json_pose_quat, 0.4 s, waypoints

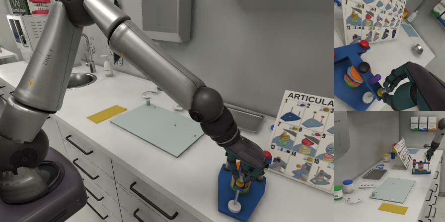R 414 -393 150, 0 0 -100, 53 -85 0, 8, tips 15 34 124, 24 59 125, 6 56 125, -10 43 56, -22 42 51. Base. Camera -4 -484 549, 68 56 -48, 63 -77 -1
{"arm": {"position": [0.414, -0.393, 0.150], "rotation": [0.001, -0.962, -0.273, 0.000], "gripper": 0.008, "thumb": [0.015, 0.034, 0.124], "index": [0.024, 0.059, 0.125], "middle": [0.006, 0.056, 0.125], "ring": [-0.010, 0.043, 0.056], "little": [-0.022, 0.042, 0.051]}, "base": [0.000, 0.000, 0.000]}

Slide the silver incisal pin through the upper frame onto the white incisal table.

{"arm": {"gripper": 0.011, "thumb": [0.015, 0.032, 0.124], "index": [0.024, 0.061, 0.125], "middle": [0.006, 0.058, 0.125], "little": [-0.021, 0.041, 0.052]}}
